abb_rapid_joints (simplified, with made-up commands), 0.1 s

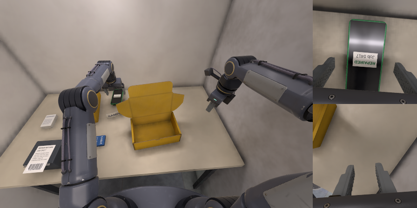R joints -5 8 0 96 -20 69 -34, 449 -253 201, 17 4 -98, 68 -73 9, 36. L joints -1 59 -12 39 -11 69 2, 705 272 59, 20 2 -98, 8 -100 0, 102. Torso joints 435. Base. Head 0 46. Camera 54 0 629, 69 0 -72, 0 -100 0
T_ROB_R: MoveAbsJ [-5.3,7.9,-0.1,95.7,-19.8,68.8,-33.9], v10, fine, tool0;
T_ROB_R: g_MoveTo 35.7;
T_ROB_L: MoveAbsJ [-1.5,59.4,-11.6,39.1,-10.7,69.0,2.0], v10, fine, tool0;
T_ROB_L: g_MoveTo 102.1;
Set_torso [434.7];
Set_base [0.0,0.0,0.0];
Set_head [0.0,46.1];

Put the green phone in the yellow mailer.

T_ROB_L: MoveAbsJ [-0.9,60.5,-11.6,41.2,-10.7,65.3,2.1], v200, fine, tool0;
T_ROB_L: g_MoveTo 87.1;
Set_base [-0.1,0.0,0.0];
